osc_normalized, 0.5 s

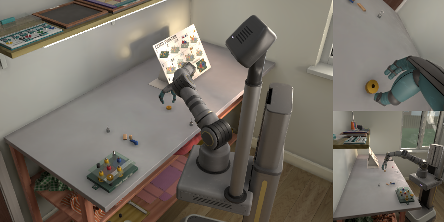R 391 -401 47, 0 -1 -100, 93 36 0, 42, tips 13 12 105, 20 67 105, 5 67 105. Base. Camera -91 1171 1110, 25 -79 -57, -95 -30 0

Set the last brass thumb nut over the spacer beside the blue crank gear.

[0.003, 0.007, -0.001, 0.000, 0.000, 0.000, -0.05, 0.000, 0.000, 0.000, 0.000, 0.000, 0.000, 0.000, 0.000, 0.000, 0.000, 0.000, 0.000]
